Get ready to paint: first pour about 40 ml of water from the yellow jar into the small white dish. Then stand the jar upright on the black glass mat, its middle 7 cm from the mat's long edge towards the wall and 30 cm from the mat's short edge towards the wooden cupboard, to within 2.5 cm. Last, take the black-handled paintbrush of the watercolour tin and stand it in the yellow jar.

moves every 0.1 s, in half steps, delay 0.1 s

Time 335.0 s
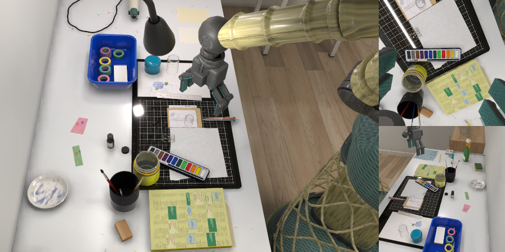C551 R533717448500600500575500434112e615592391

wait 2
R498500500
R496500500498500502500
R492502498498502504500
R488502498498502506500
R484504498498502508500e494500502
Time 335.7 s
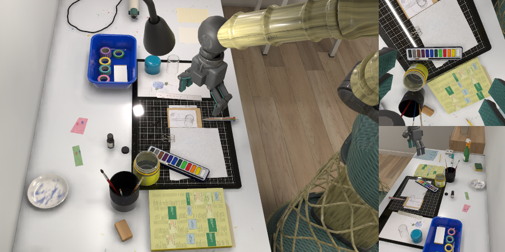C551 R532717448499600500575501433112e615591391

R482504498496502510500e494500502
R478506500496504512500e492500506
R474504500494504512500e490498510
R472504500494504514500e490498512
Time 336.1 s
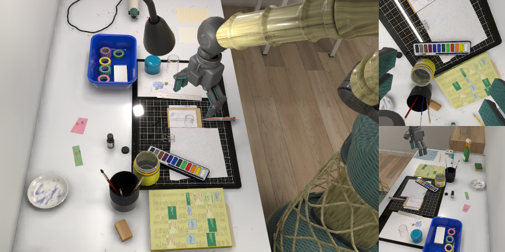C551 R527718447492600497573504432112e613591392

R468504502496506516500e490496512
R466504504496508518500e488496512
R464504509496508518500e486496514
R464504513496510518500e486498516
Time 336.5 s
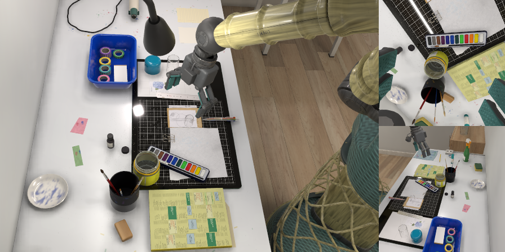C551 R520719448480598494569510428112e611591394

R462502515496512520500e486498518
R460500519498512520500e484496518
R460500523500514520500e482496518
R460502529500518520500e482496520
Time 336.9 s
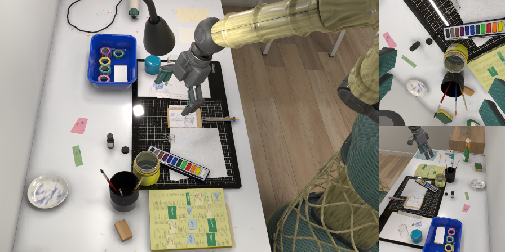C551 R512720451467594494561517423112e607590398

R462502535500520520500e482498522
R467502538502520520500e482498522
R471502544504522520500e480498522
R477502550504524518500e480496524
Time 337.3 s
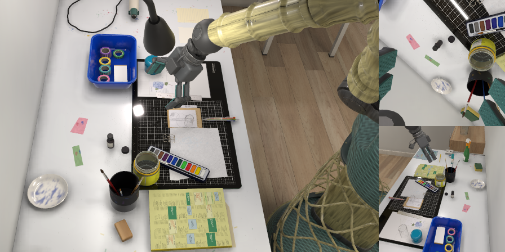C551 R503721459453588501546525415112e602590403

R481504556506528514500e478498526
R487508558506530512500e478500524
R495510560506532510500e478502524
R501510562506534508500e478502522
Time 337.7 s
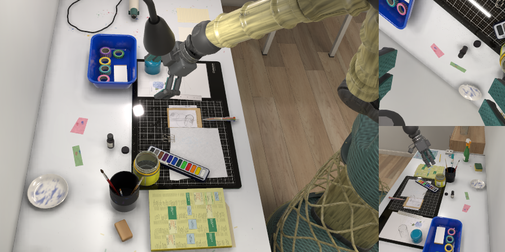C551 R499722471445582515525533409112e597590408

R509514564504536506500e476502522
R517518562504538502500e476504522
R525522560502540500500e476504520
R531522554500540498500e478504522
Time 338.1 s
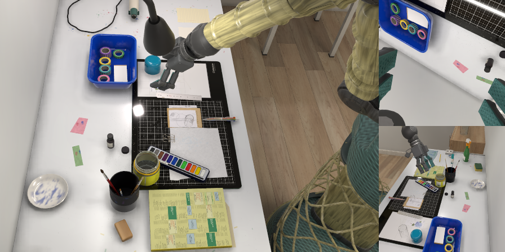C551 R501726486450580534495536407112e591590416

R539526547498540494500e478504524
R543528541496542492500e478504526
R546532533494544492500e478504526
R552536523492544490500e478504528
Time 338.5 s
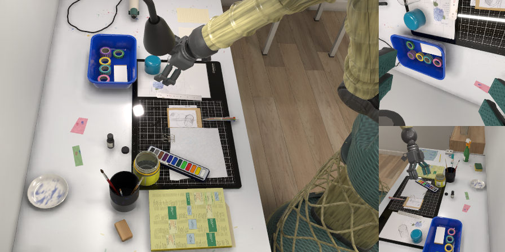C551 R509731496463582544472535411112e588590420

R556536515488542488500e480504528
R558538505484542486500e480506530
R558540493482542484500e480506530
R556542483480542484500e478506532
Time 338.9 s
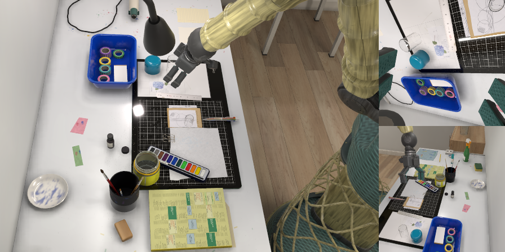C551 R521740499485588545447531421112e583591426

R554540473478540484500e478506532
R552538465474538484500e478506532
R549536455472538484500e478506532
R543534447470538486500e478508534
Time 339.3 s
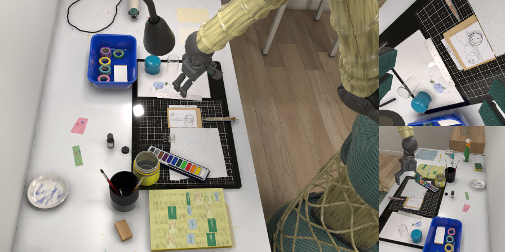C551 R534750492510595528426526438112e577593434

R537532441468538486500e478510534
R531528440468536488500e478512534
R523524438466536490500e478512532
R515520436466536492500e476512532
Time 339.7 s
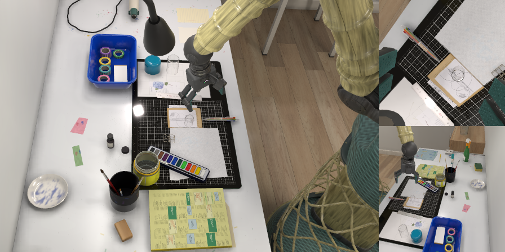C551 R541756479523597501413521455112e573596440

R507516436466534494500e476512532
R501512438466534494500e476514532
R493508440466532496500e478516532
R485504442466532498500e480514532
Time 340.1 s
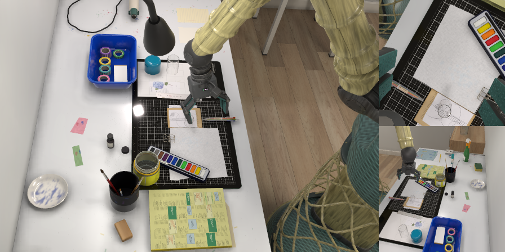C551 R543759467524594474405517473112e569598444

R479500444468532500500e480514532
R475498450468532502500e480514530
R469494456470530504500e480514530
R465492462472528506500e482514528
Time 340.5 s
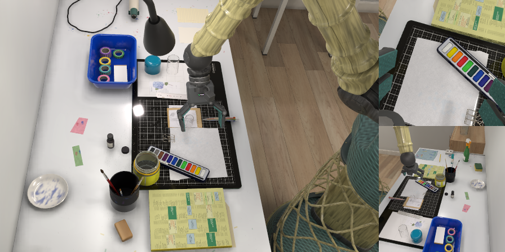C551 R538760455514584448401512493112e565601449

R464490469472528506500e484514528
R464490475474526506500e484516526
R462488479476526508500e486514524
R460488483478526510500e486512522
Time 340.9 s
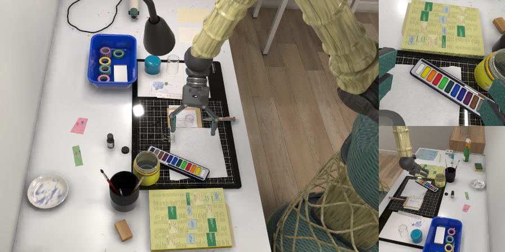C551 R530758448498572431401509511112e561604454

R462488489480524510500e486512522
R462486493480522508500e488512520
R464486497482520508500e490512518
R466488500486520510500e490510518
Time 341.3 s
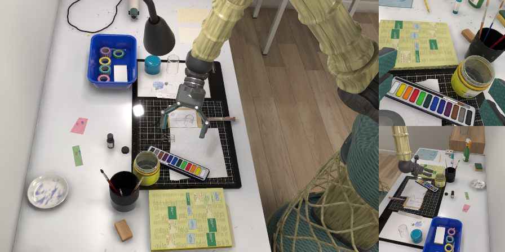C551 R521755445481560422404505528112e558607458

R470488502488518510500e490508516
R472488502488516508500e492510514
R474490504488516508500e492510512
R476492504490514508500e494508512
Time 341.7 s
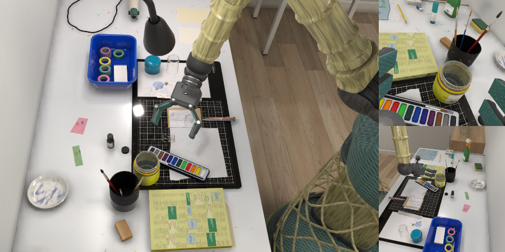C551 R513753445466550421409502540112e556609461

R480492506492512506500e494506510
R484492506494510506500e496504508
R488494506496510504500e496504506
R490496504496508504500e496504506
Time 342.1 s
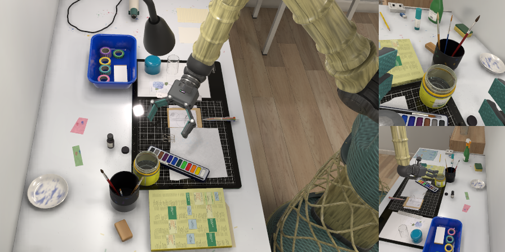C551 R509751447456544421413501549112e555610463

R492496502e498504504
R496496500498502502500e500502502
hold
R500498500
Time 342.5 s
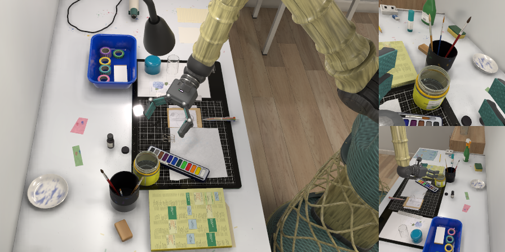C551 R507750448453541422415500552112e555611464

hold
hold
R502500500
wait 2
R504498498
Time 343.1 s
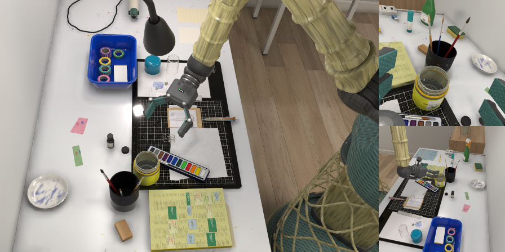C551 R507750448452541422415500552112e555611464

hold
hold
hold
R498512498
R496528494
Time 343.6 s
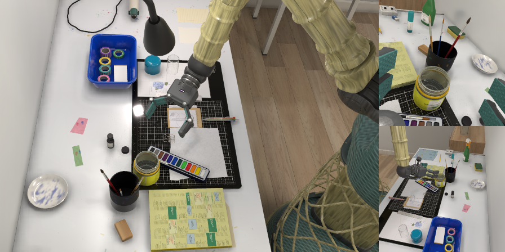C551 R507750447452541422415500552112e554612464

R494544490
R494556488e462546515
R494556488e462548515
R494548488e468542514
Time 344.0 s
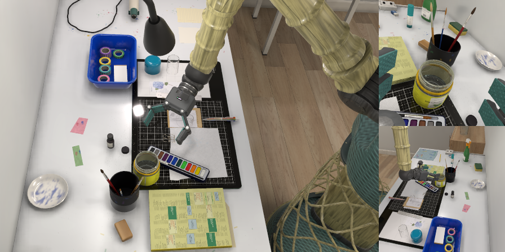C551 R506759446452541422415500552112e549618467

R498536492e476532510
R500524494
R500512498
hold
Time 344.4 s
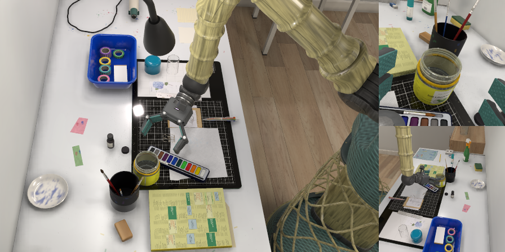C551 R505768444452540422415500552112e543626469

hold
hold
R498508492
R492520484
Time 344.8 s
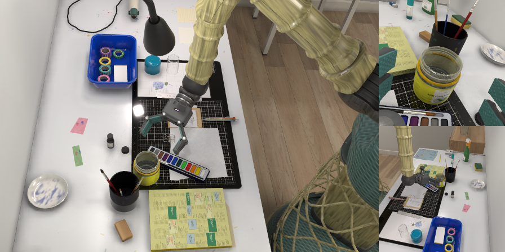C551 R504769444452541422415500552112e543626469

R488532476
R484540468
R479542462
R479540460e478538496
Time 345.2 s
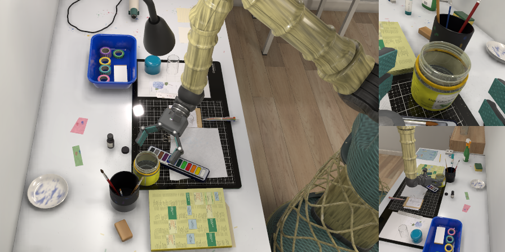C551 R501776438452541422415500552112e539632471

R481532464e482530492
R486524470e486522492
R488514478
R492508484
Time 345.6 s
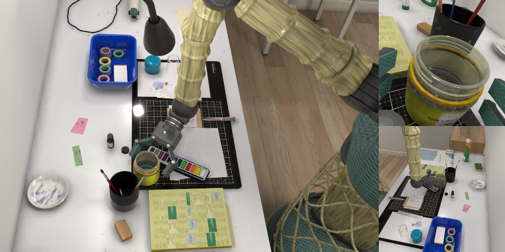C551 R497783431452541422415500552112e535639470

R496504490
hold
R502498500
hold
R502498500500500500466
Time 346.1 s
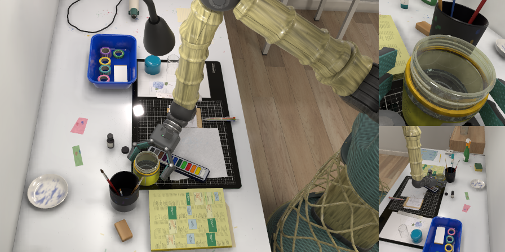C551 R496784429452541422415500552112e534640469

hold
hold
hold
hold
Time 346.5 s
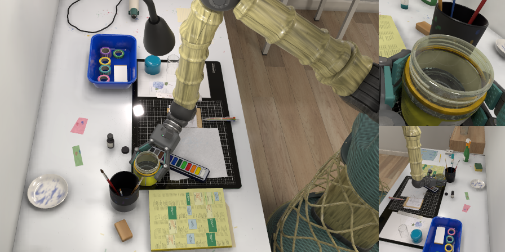C551 R496784429452541422415500552082e534640469

hold
hold
hold
hold
